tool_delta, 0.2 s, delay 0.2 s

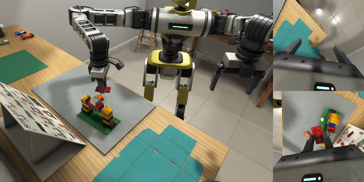R -128 490 575, 0 100 0, -9 0 -100, 31. L 334 375 453, 0 100 0, 99 0 -13, 110. Base. Camera 661, 2 66 75, 100 -3 0

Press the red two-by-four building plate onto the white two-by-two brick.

R474539500500500552490 L500500500 B500500500
